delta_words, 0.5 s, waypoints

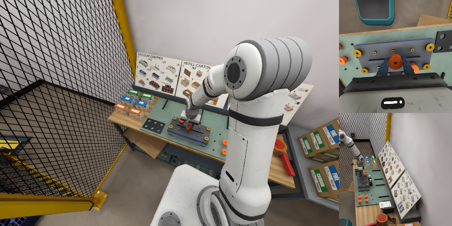R 126 641 394, 1 100 0, -93 1 36, 37. Base. Camera 1573, 0 79 62, 100 0 0

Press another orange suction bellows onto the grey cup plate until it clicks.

R left 59 down 18 away 13 tipaway 0 close 36 B500500500
